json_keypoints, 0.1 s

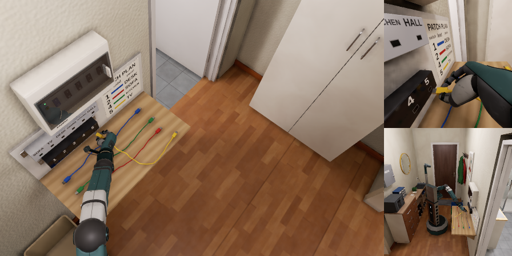R 9 -789 115, 47 -63 -62, -79 -62 3, 2, tips 16 35 124, 22 59 125, 6 45 63. Base. Camera -137 -113 1373, -20 -45 -87, -97 23 11
{"arm": {"points": [-47.5, -713.6, 188.9, 17.8, -782.3, 114.4, 0.2, -796.0, 115.0], "thumb": [15.8, 34.7, 123.7], "index": [21.7, 59.0, 125.2], "middle": [6.5, 45.0, 63.1]}, "base": [0.0, 0.0, 0.000]}

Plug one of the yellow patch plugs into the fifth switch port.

{"arm": {"points": [-45.5, -718.9, 188.5, 19.0, -788.3, 114.2, 3.3, -800.8, 114.9], "thumb": [17.8, 47.7, 119.7], "index": [18.7, 45.0, 120.2], "middle": [6.5, 45.0, 62.1]}}
